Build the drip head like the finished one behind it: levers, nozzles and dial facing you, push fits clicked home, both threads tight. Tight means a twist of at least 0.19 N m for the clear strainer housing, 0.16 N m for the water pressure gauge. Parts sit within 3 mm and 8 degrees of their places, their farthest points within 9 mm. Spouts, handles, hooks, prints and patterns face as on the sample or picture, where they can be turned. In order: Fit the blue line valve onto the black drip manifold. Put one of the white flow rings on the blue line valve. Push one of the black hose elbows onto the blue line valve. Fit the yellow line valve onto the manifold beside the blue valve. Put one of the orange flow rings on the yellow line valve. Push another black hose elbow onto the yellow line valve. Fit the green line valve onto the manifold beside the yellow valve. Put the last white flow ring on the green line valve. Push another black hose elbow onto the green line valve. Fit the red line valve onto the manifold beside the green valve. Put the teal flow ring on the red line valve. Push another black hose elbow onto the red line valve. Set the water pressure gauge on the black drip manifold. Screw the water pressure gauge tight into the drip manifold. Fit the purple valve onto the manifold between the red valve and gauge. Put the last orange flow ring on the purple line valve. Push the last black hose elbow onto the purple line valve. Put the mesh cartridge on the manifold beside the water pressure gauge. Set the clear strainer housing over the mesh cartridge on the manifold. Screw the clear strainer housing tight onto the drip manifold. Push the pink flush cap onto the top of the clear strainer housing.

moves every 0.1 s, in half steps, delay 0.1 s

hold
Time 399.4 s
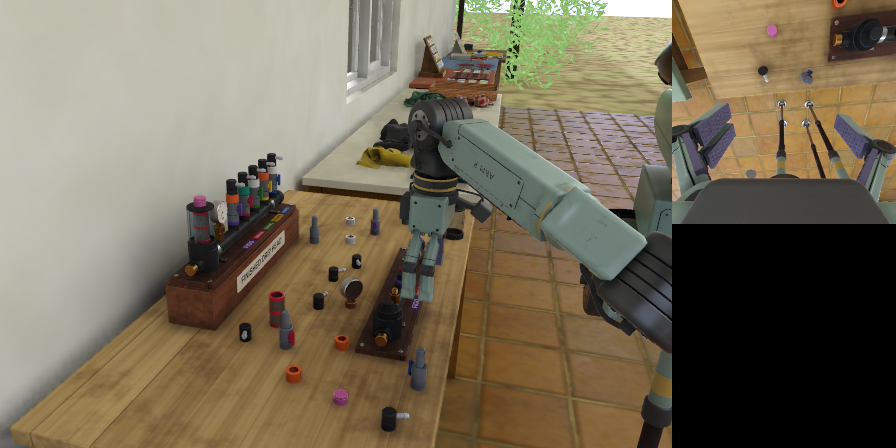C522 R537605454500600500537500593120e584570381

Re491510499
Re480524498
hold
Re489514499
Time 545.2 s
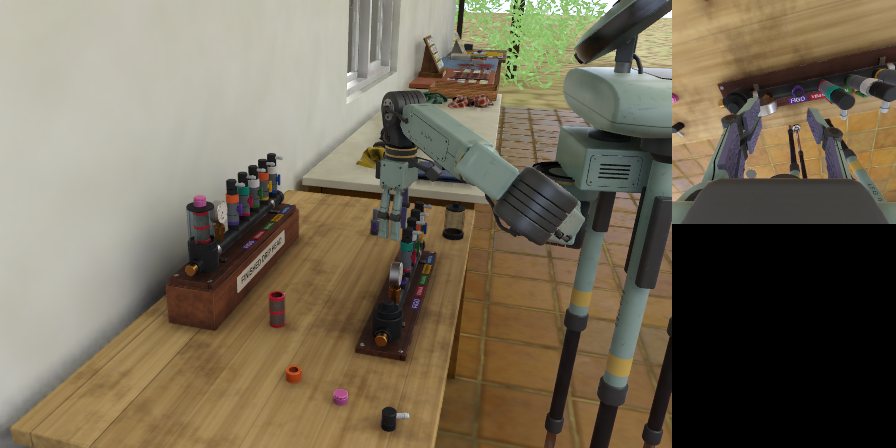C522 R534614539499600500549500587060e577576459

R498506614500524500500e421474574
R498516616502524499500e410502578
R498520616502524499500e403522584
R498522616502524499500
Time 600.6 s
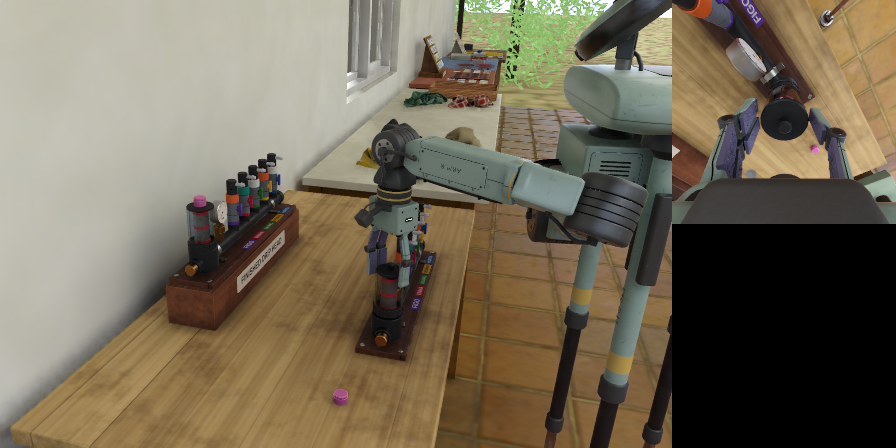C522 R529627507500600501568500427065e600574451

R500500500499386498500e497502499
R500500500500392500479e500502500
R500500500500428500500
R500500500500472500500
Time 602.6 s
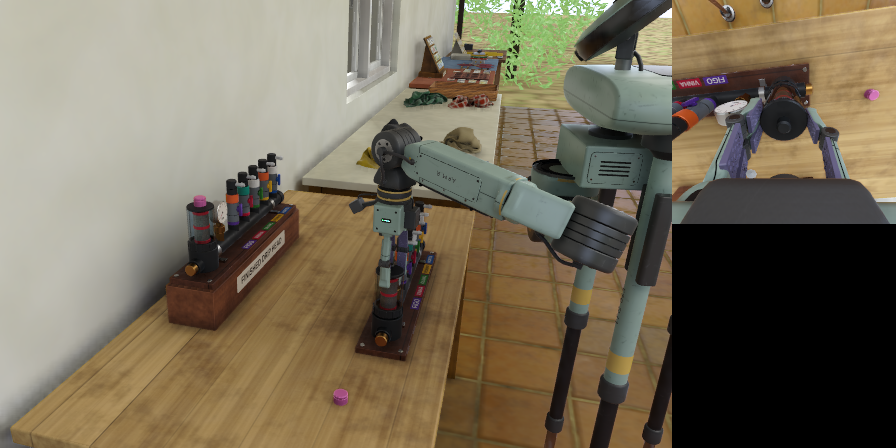C522 R529627506500600499452500412054e596582449

R499498503502616499500e497504499
R499498503502614499500e501494502
R499498503502618499500e498500501
R501498502502616499500e501496502
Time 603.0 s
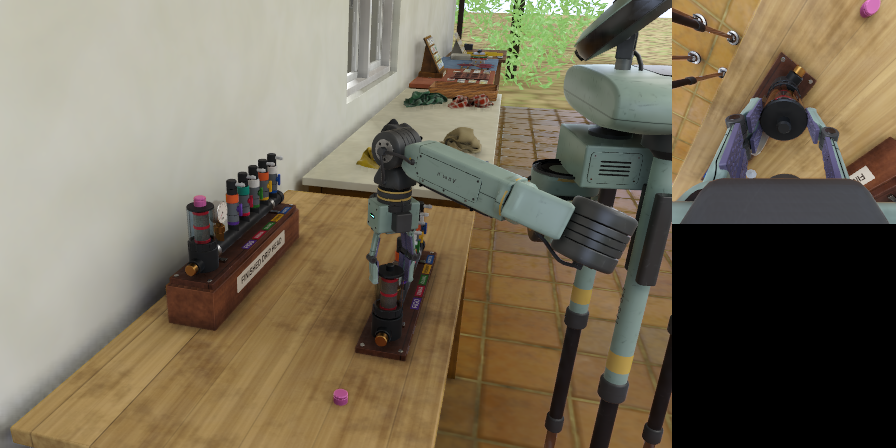C522 R529627506500600499401500486054e596582449

R501498502501618497500e496506499
R501498502501616497500e498498501
R501496502501616497500e494506500
R501496502499616498500e498496501
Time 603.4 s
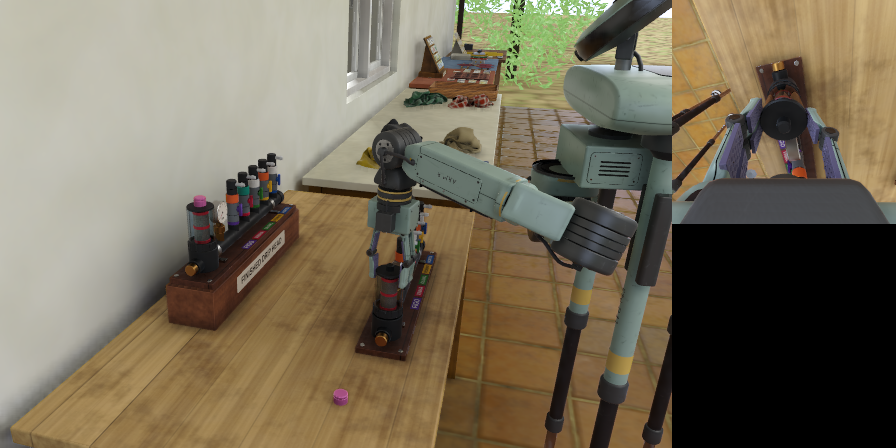C522 R529627507499600500424500565054e596583449

R501496502499616498500e498496501
R501496502499610498500e501484504
R501496502499578498500
R500496500499540498511
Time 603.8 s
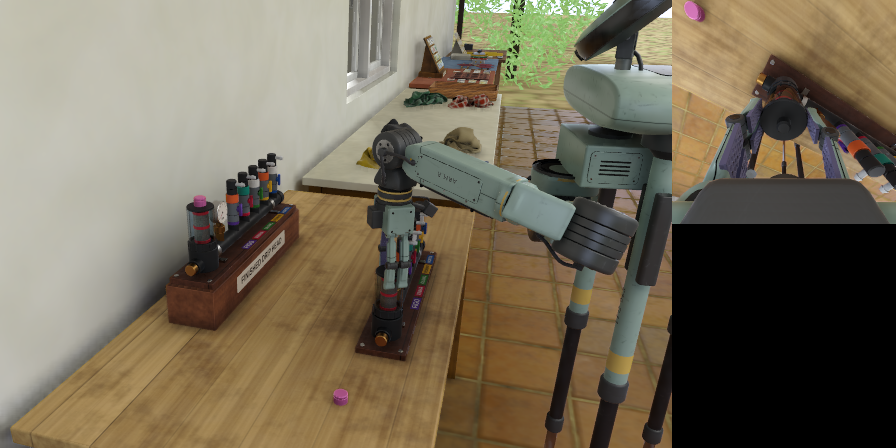C522 R529627507499600500486500599054e597583449

R500496500499516498500
hold
hold
R500500500500498500500
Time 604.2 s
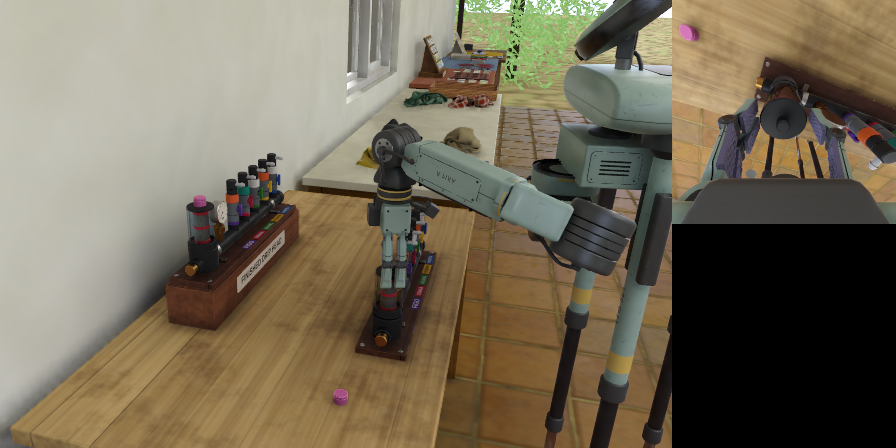C522 R529627507500600500493500600065e596583449

R500500500500494500500
R500500500500482500500
R500500500500446500500e513470506
R500500500500408500500
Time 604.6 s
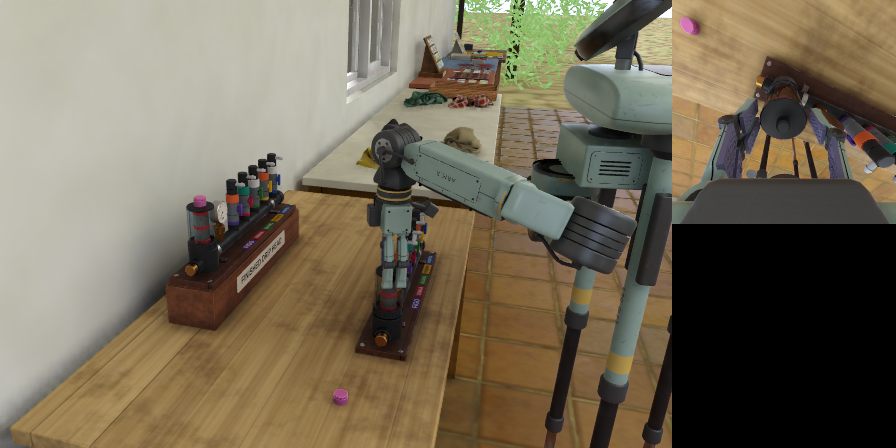C522 R529627507500600500476500597065e597581449

R500500500500386500500
R500500500500384500500e511474507
R500500500500386500500e508482506
R500500500500384500500e502498499
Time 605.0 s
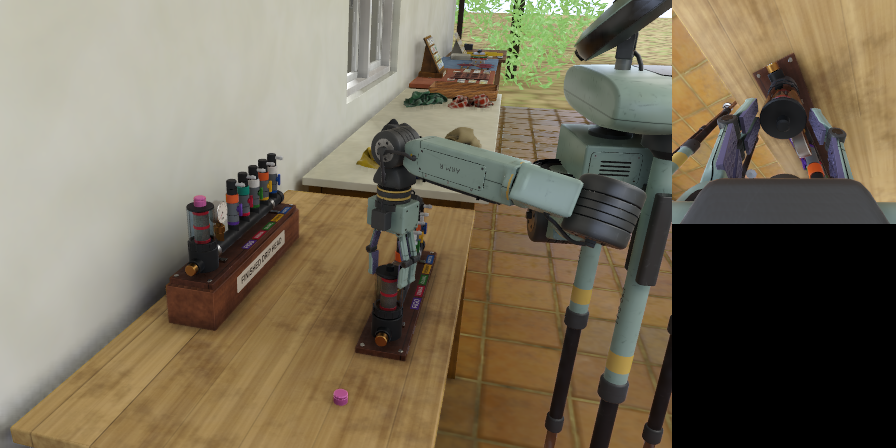C522 R529627507500600500413500549065e600574451

R502500499500382500500e502500499
R500500500500382500500e499504498
R500500500500382500500e497506499
R500500500500386500500e497498503
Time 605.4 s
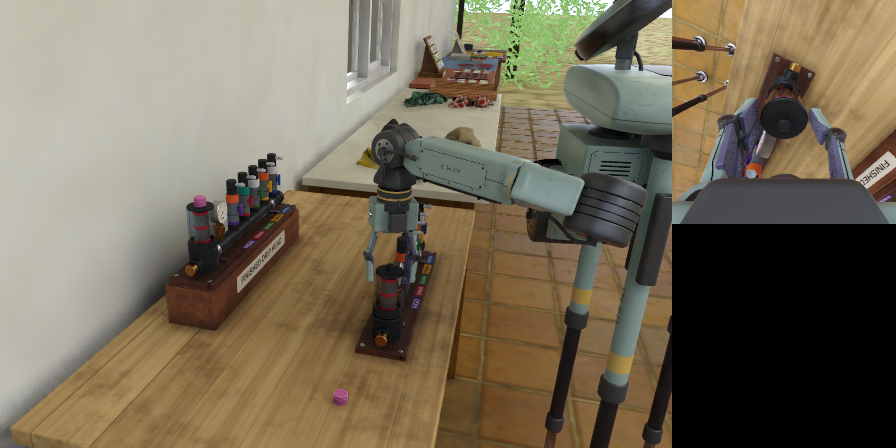C522 R529627507500600500403500477065e600574451

R500500500500384500500e497506499
R500500500500386500500e503492503
R500500500500382500500e502500499
R502500499499382498500e503494501
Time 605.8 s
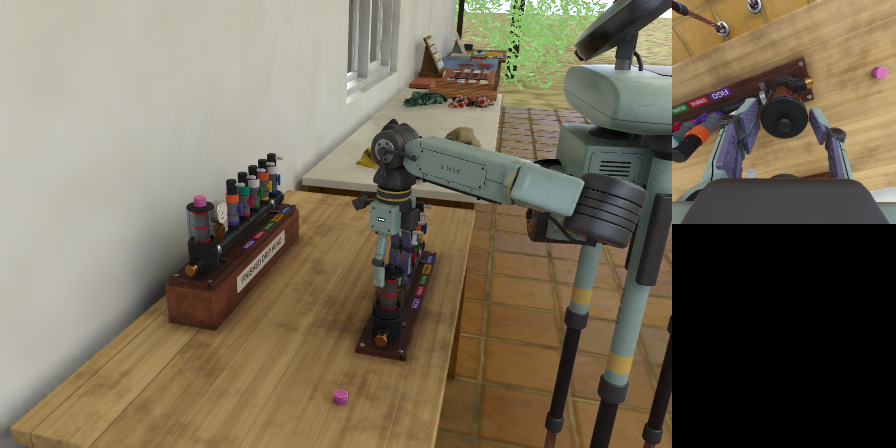C522 R529627507500600500460500408065e600573451

R500500500500384500500e498502501
R500500500500386500500e499506498
R500500500500382500500e500500500
R500500500500382500500e497504499
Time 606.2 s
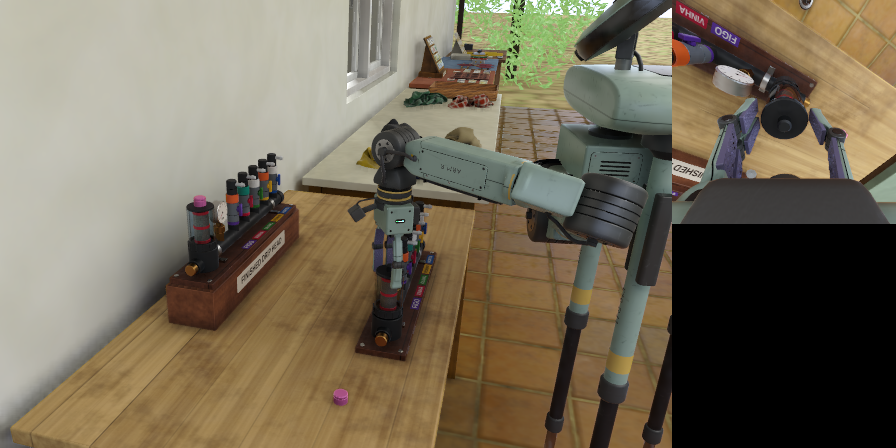C522 R529627507500600501532501405065e600574451

R500500500500384500500e500502500
R500500500500386500500e498502501
R500500500499384498500e497504499
R500500500500390500479e498502501
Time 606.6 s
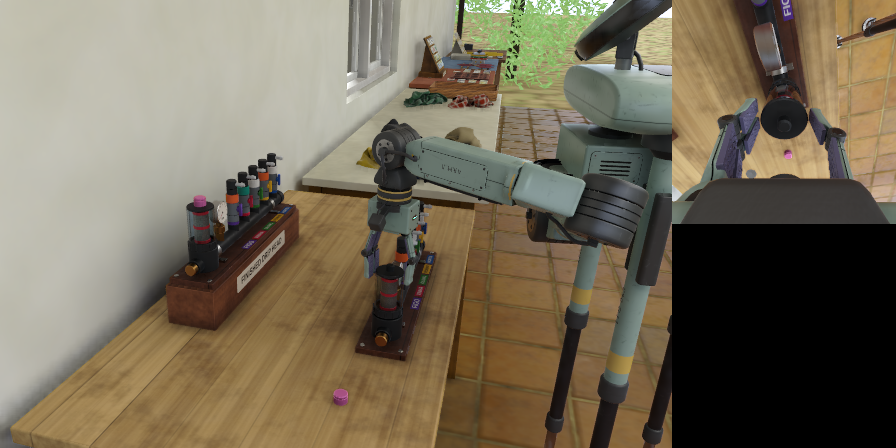C522 R529627507500600500595500470065e600574451

R500500500500430500500
R500498500500470500500
hold
hold
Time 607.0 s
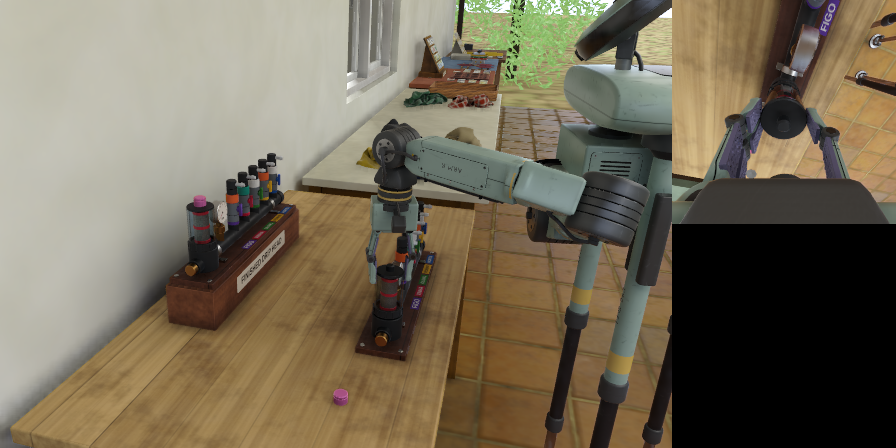C522 R529626507500600500600500502055e600573451

hold
hold
R498500501500544500500
R498500501500586500500
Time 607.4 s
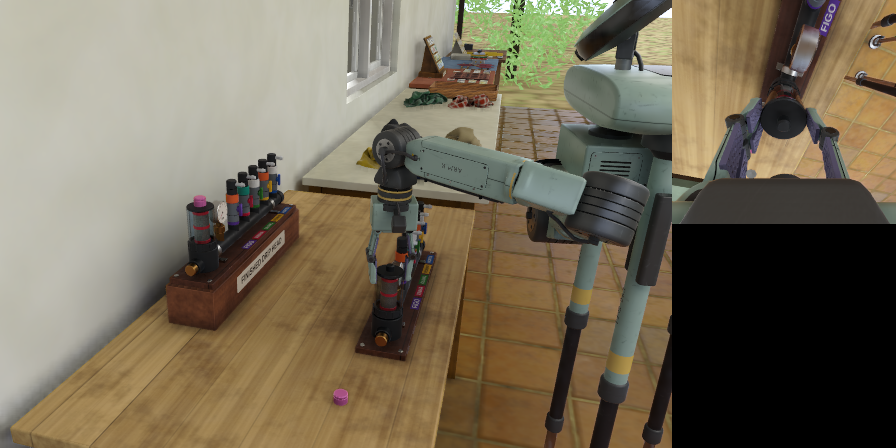C522 R529626507500600500600500500054e600573451

R498500501500608500500e477554487
R498500501500608500500
R498500501500610500500e490522495
R498500501500610500500e495508497
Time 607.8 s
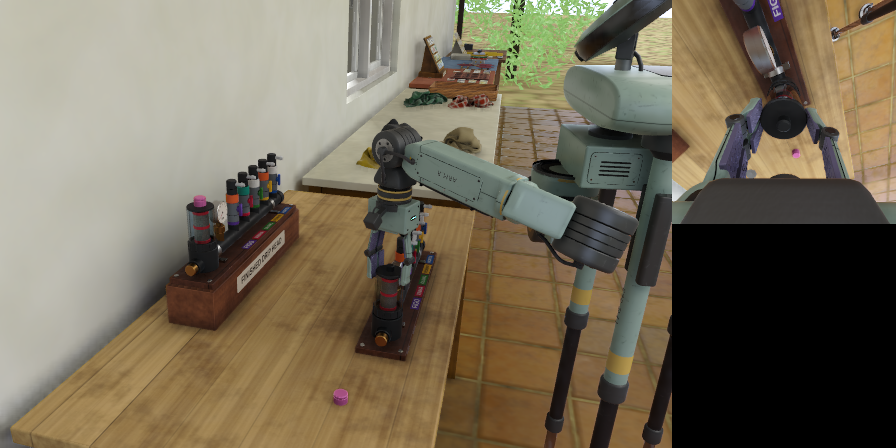C522 R529627507500600500566500425054e596583449

R498500501500608500500e501492502
R498500501502610499500e497506499
R499500503502608499500e501494502
R499500503502608499500e498500501
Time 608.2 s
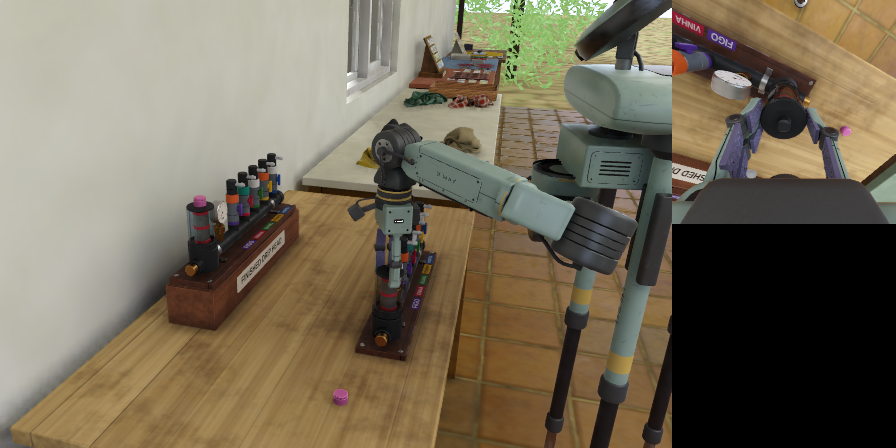C522 R529627506500600500496500400054e596583449

R499500503502608499500e501494502
R499500503502608499500e496506499
R499498503502608499500e500496500
R499498503502612499500e497504499
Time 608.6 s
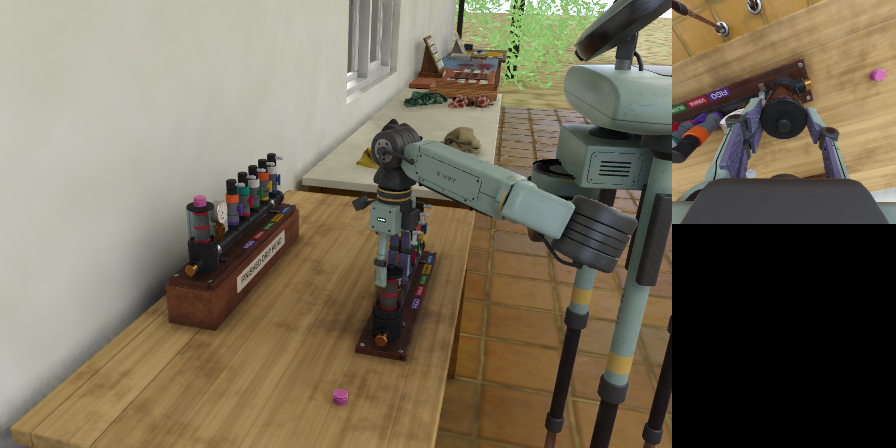C522 R529627506500600499427500431054e596582449

R501498502502610499500e503494501
R501498502502608499500e496504501
R501498502502606499500e501496502
R501498502502608499500e496508499
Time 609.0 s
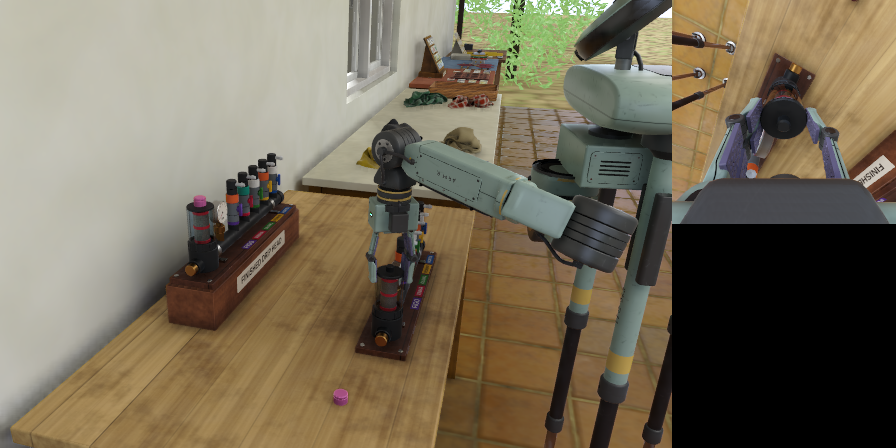C522 R529627506500600499400500502054e596582449

R501498502502608499500e498502501
R501498502502608499500e494504502
R501498502500606500500e501494502
R501498502499604498500e496498501
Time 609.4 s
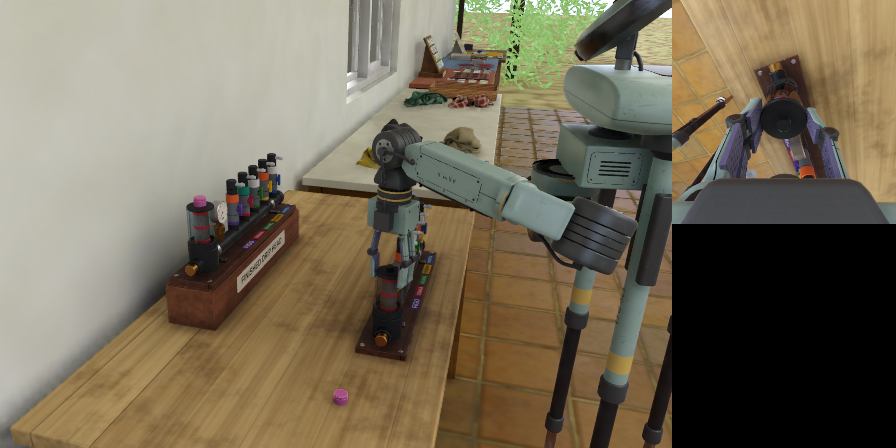C522 R529627507499600500430500571054e596583449

R501498502499596498500e496504499
R500496500500584500500e501494502
R500496500500564500500e503488503
R500496500500546500500
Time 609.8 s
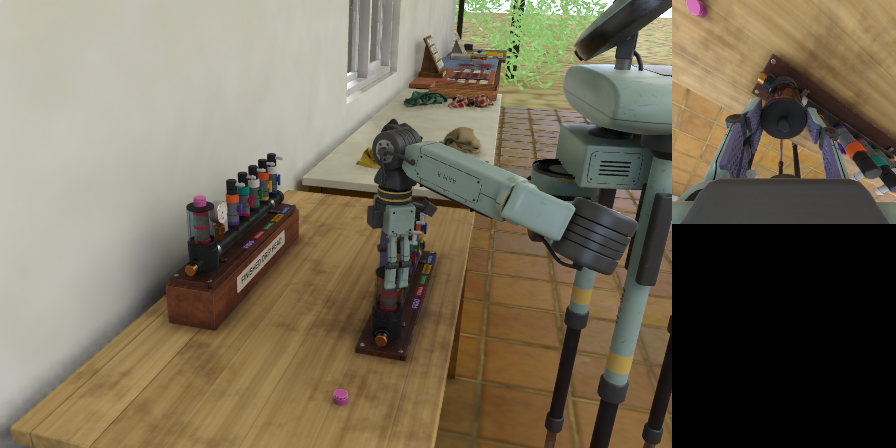C522 R529627507499600500477500597054e597583449

R500496500499526498500
hold
hold
R500496500500502500510
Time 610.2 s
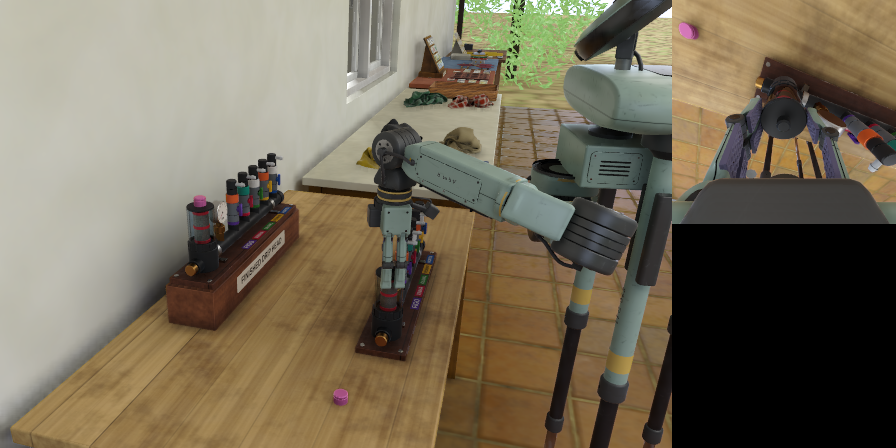C522 R529627507500600500492500600054e596583449

R500496500500502500508
hold
hold
R500500500499500498503
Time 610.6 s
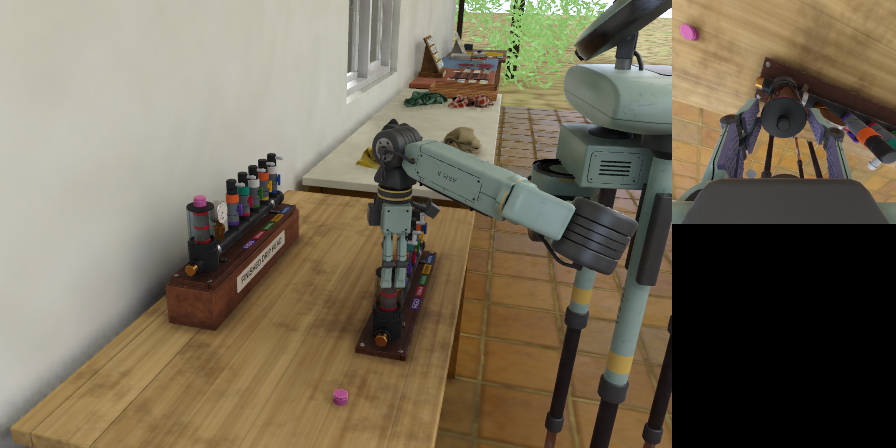C522 R529626507499600500492500600062e596583449

R500488500
R500472500500500500500
R497456490501498502500
R490446476500496500477
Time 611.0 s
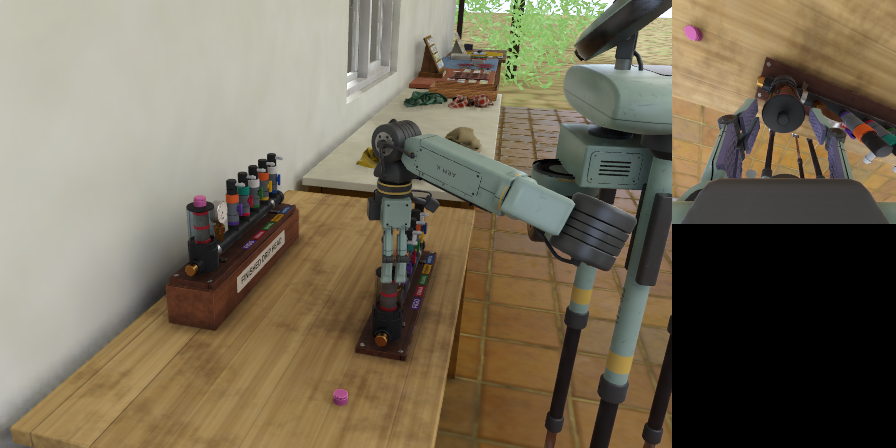C522 R529621506499600500492500600065e596581449

R474456447500492500500
R460476423500490500500
R453496402500488500500
R452510398500488500500e509492501
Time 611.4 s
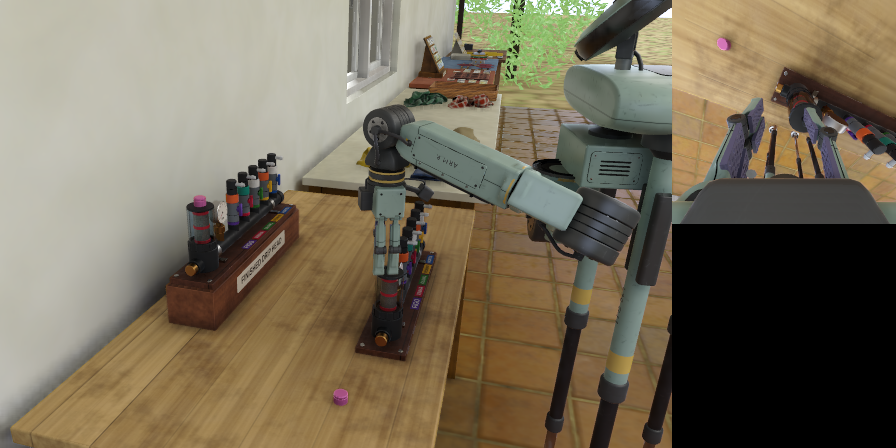C522 R523615494500600500486500599047e597580450

R451522396498488501500e509482503
R452530400498488501500e499494503
R454546404498488501500
R456564411498488501500
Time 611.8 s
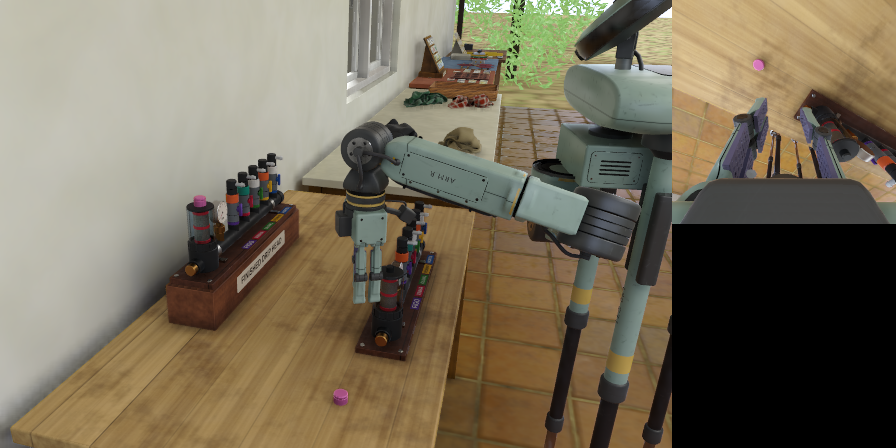C522 R513620473500600501478500597042e598579450

R465582432499488503500
R474594447499488503500
R485590467498490501500
R491574486498492501500
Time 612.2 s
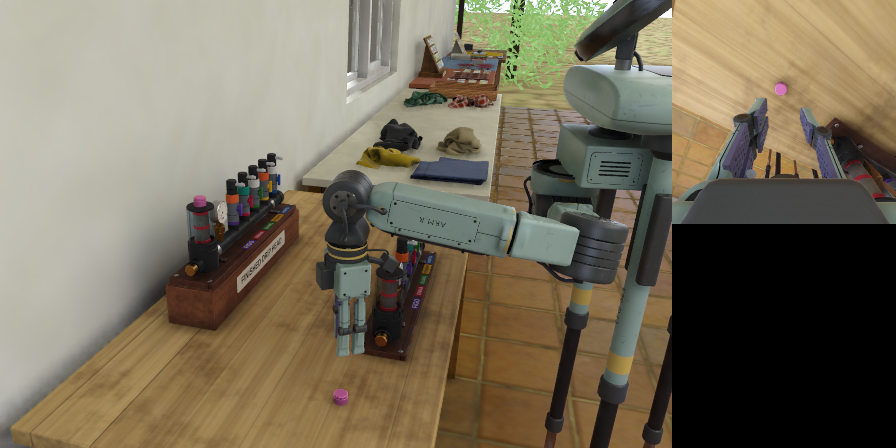C522 R506637459500600501469499595042e595587448

R497546497
R500524500
hold
R500502500
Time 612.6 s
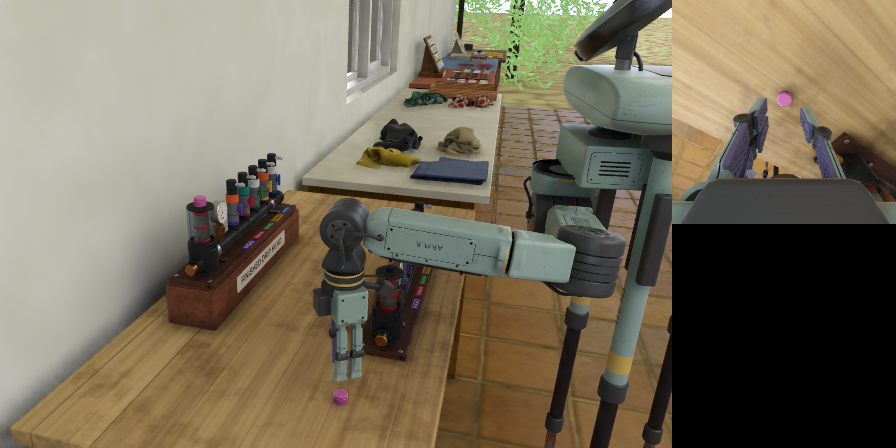C522 R505645458500600500467500594042e595592447

hold
hold
R500510500
R500522500
R500544500
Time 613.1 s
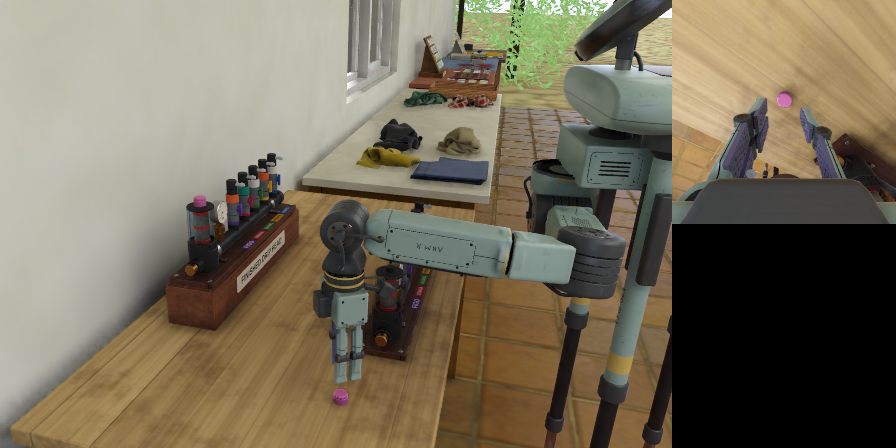C522 R505647458500600500467500594042e595593447

R498556501
R501558502
R501550502500500500469
R500532500
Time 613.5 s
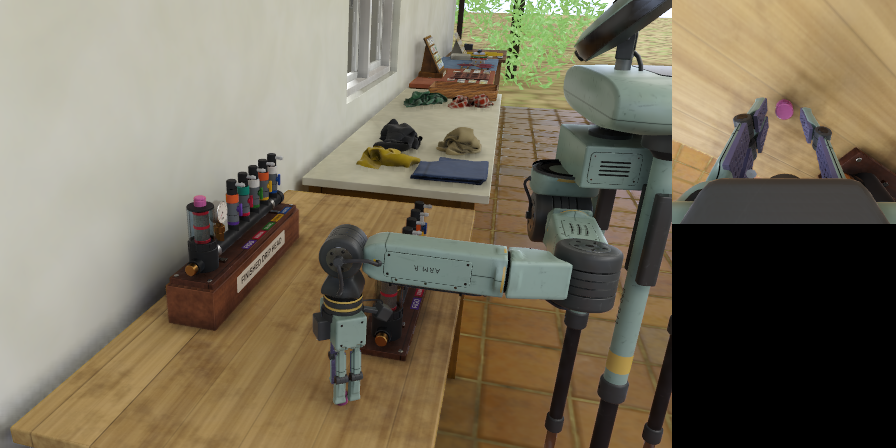C522 R505657459500600500467500594042e595598446

R500516500
R500506500
hold
hold
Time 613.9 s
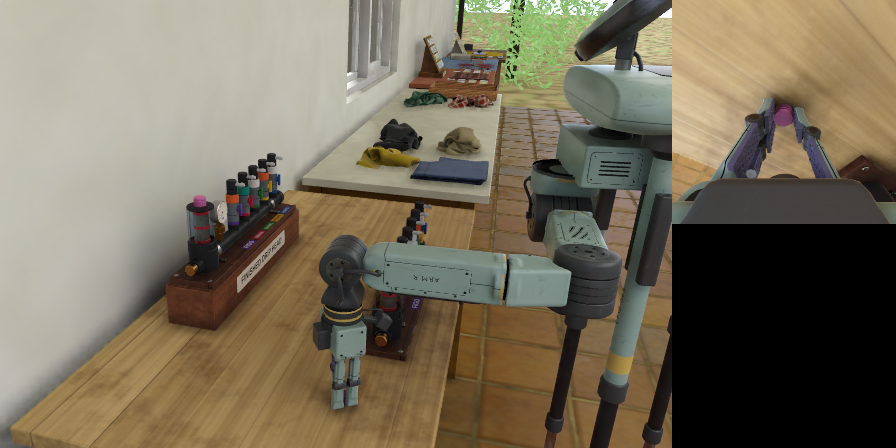C522 R505661459500600500467500594023e595600446

R500488500
R500470500
R501440504
R506418511
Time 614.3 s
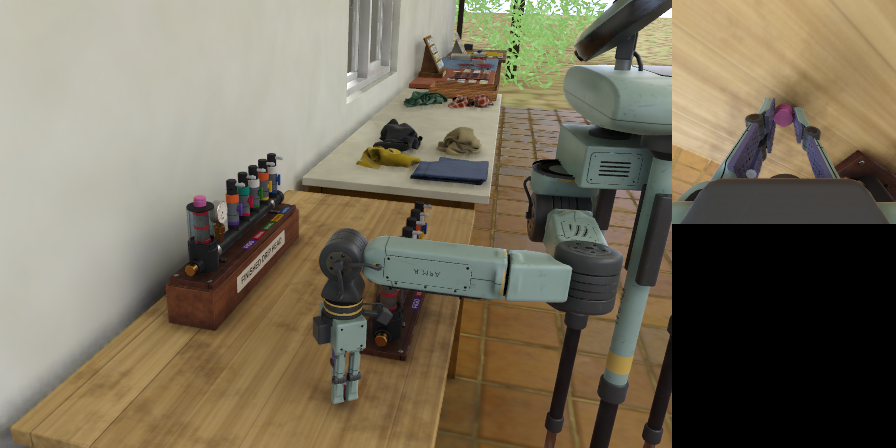C522 R505657459500600500467500594022e595599446

R512400523
R518400534
R523402551
R530412566
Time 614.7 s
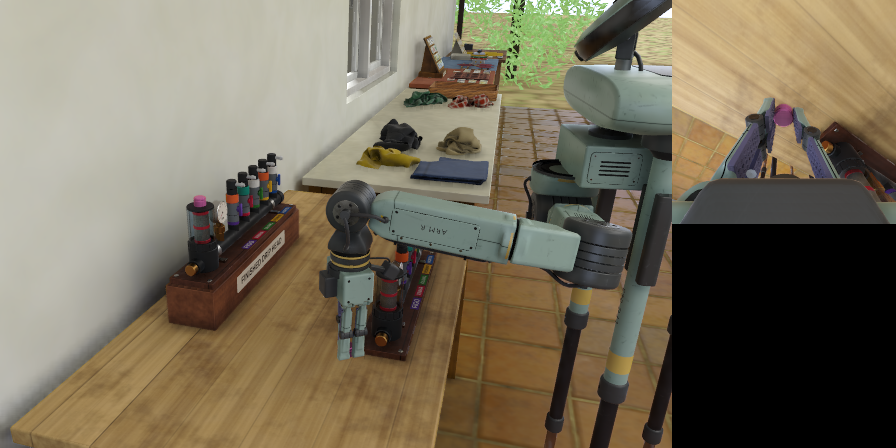C522 R508636464500600500467500594022e596589447

R536428577
R540438584
R544446591
R546456594
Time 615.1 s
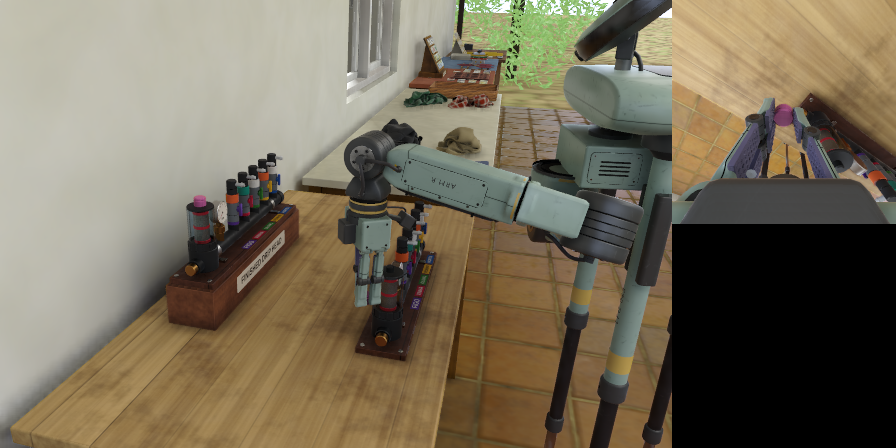C522 R516621481499600499467501594022e599580449

R546464596
R546470596e502466512
R540482584e500470513
R529498564
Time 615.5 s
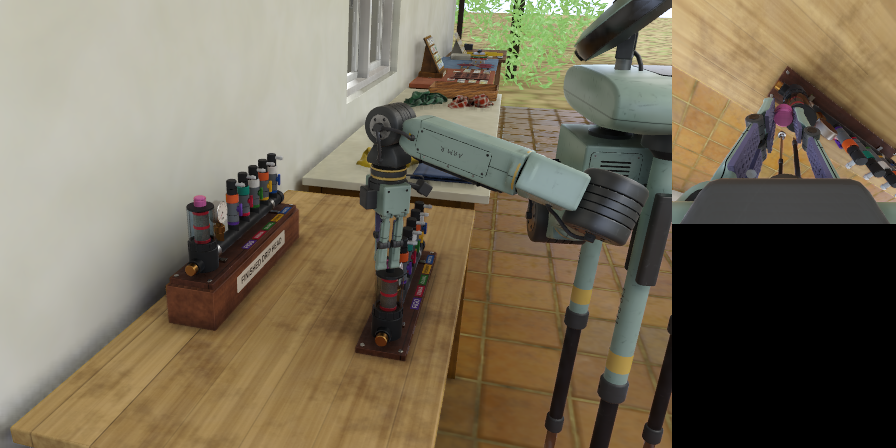C522 R527614502500600499467501594022e600571452

R517508539
R507508515
R501506502
hold
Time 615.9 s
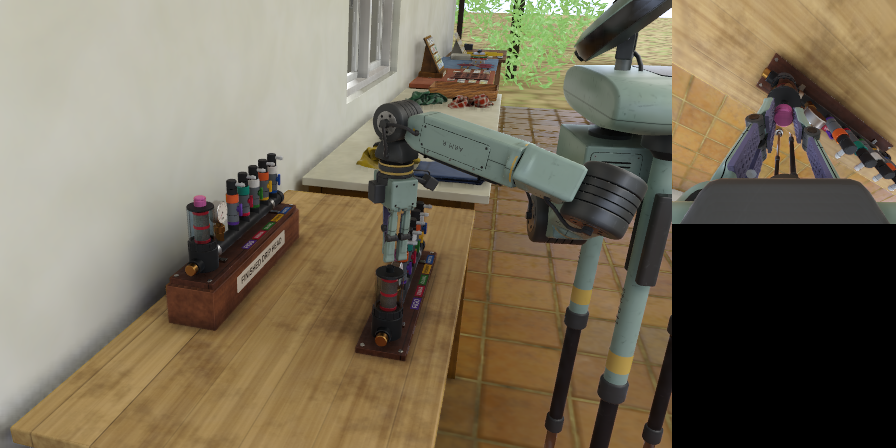C522 R529615507500600500467500594022e599571453

hold
hold
R500510500
R501522502
R501530502
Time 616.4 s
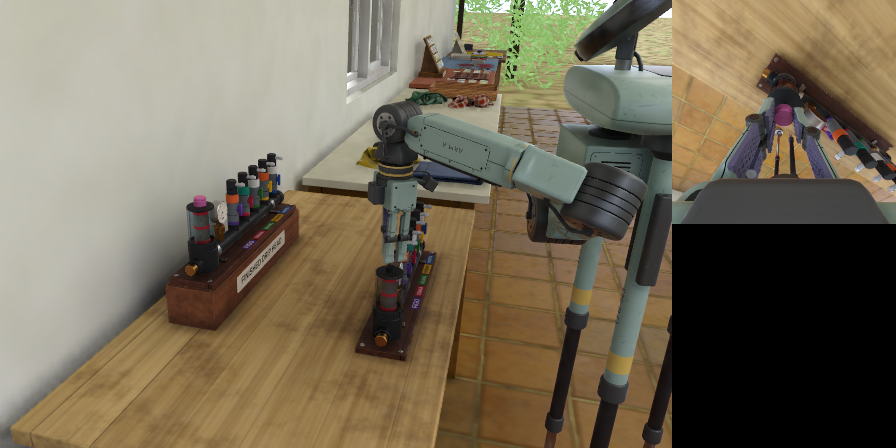C522 R529616507500600500467500594022e599572452

R500530500
R500530500
R498536501
R500528500
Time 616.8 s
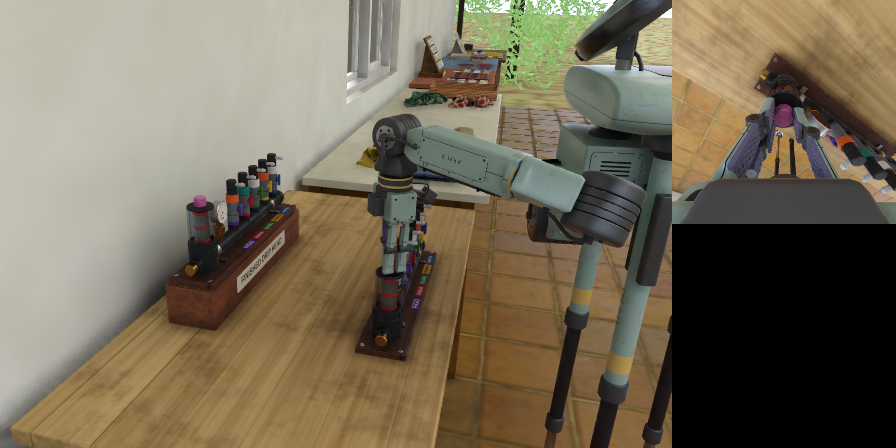C522 R529621507500600500467500594022e599574451

hold
R500514500
R500500500
R500496500
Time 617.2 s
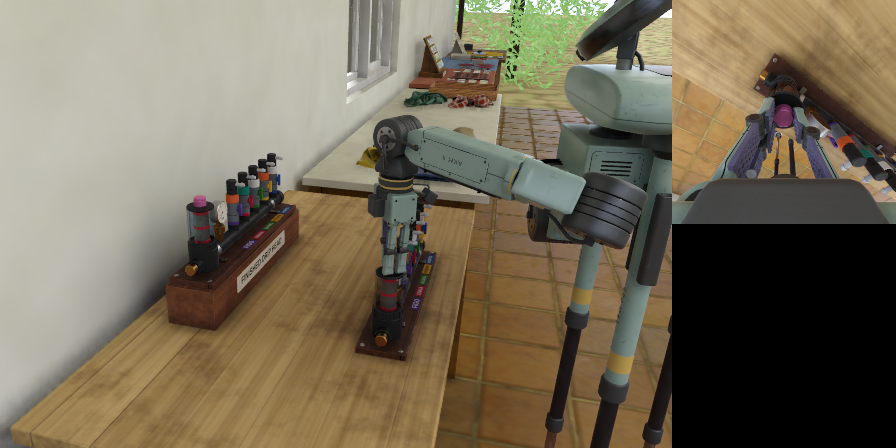C522 R529621507499600500467500594022e599574451

hold
hold
R500500500500500500500
hold
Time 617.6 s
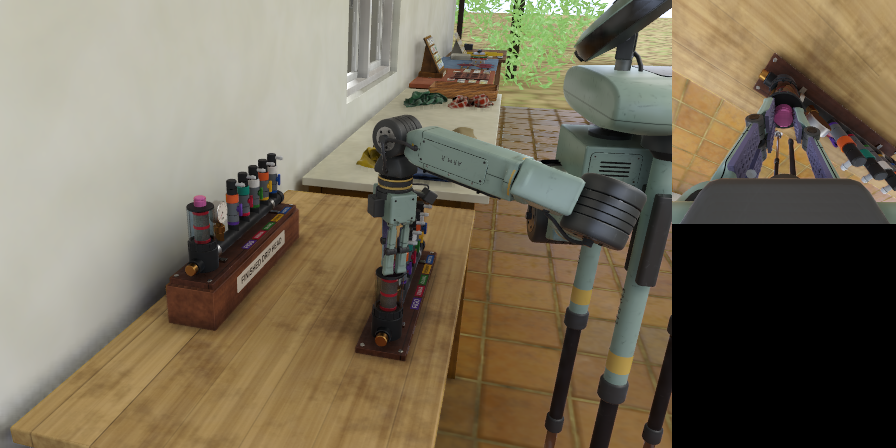C522 R529621507500600500467500594022e599574451

hold
hold
R500500500500500500510
R500500500500500500508
hold
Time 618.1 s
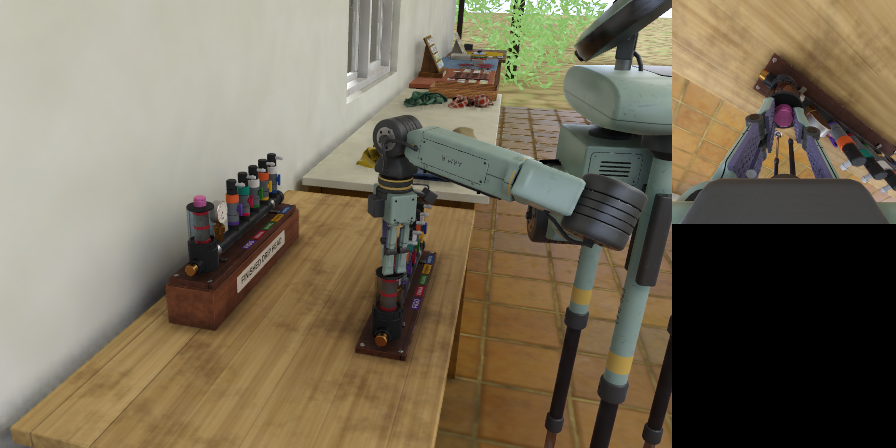C522 R529621507500600501467499594025e599575451

hold
R500496500498500501503
R500484500
R499468503
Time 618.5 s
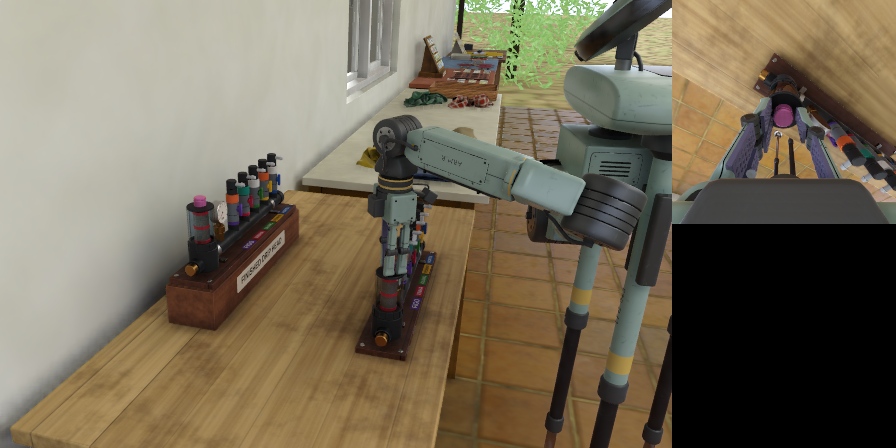C522 R529621507499600500467499594031e599574451

R494448502499500498500
R482432504e473482515
R465426509e452488520
R448436515e437490525
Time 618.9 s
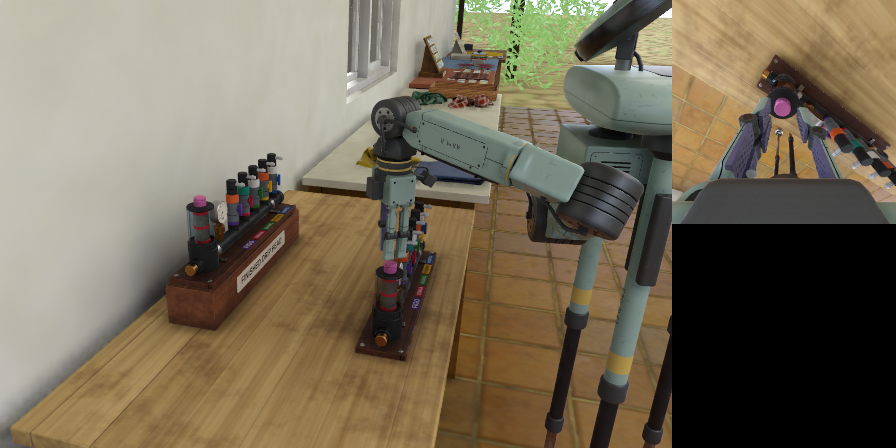C522 R527611507500600500467500594033e597571453

R435452519
R437470519
R454484513
R473492507
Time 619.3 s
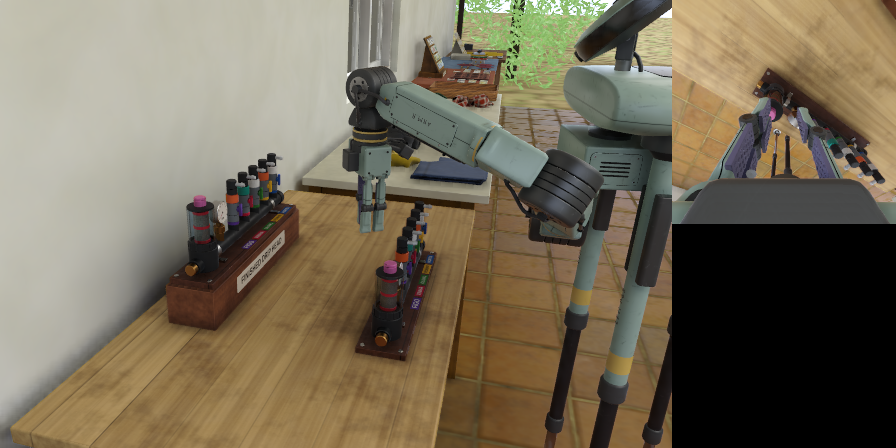C522 R514600511501600500467500594033e582567460

hold
R498500501
hold
hold
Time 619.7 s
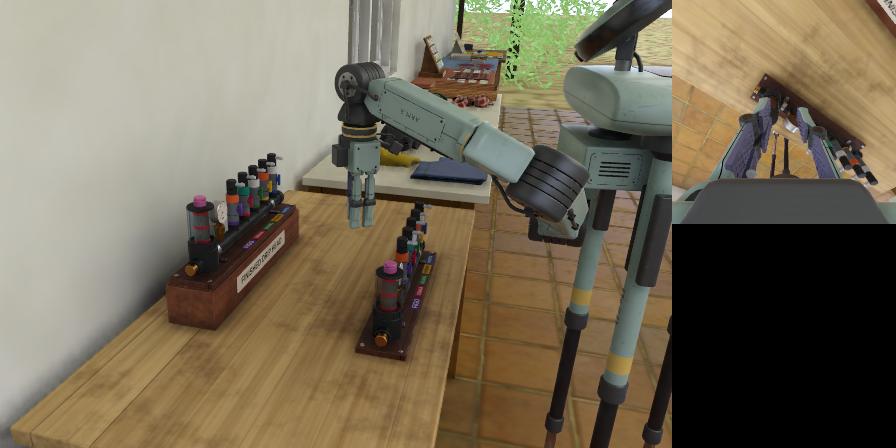C522 R512599512500600500467500594033e581567461

hold
hold
hold
hold
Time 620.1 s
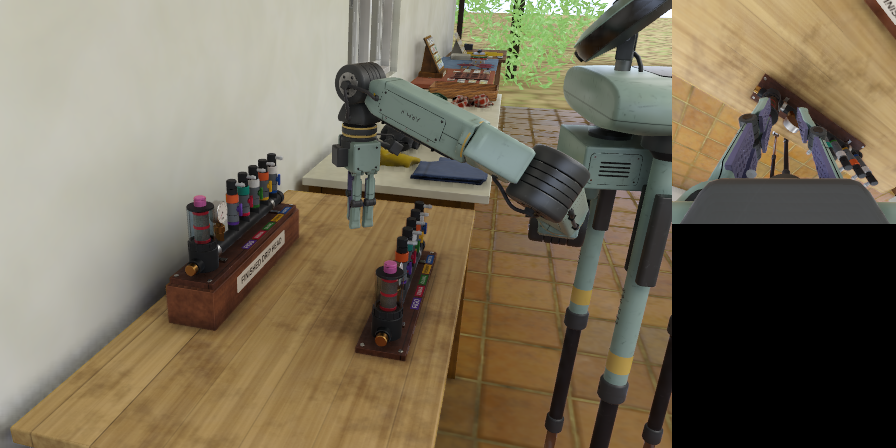C522 R512599512500600500467500594033e581567461

hold
hold
hold
hold
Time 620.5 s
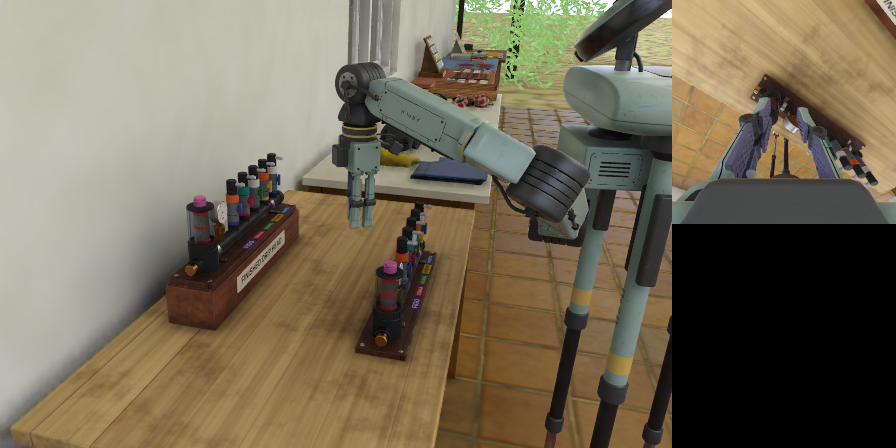C522 R512599512500600500467500594033e581567461

done
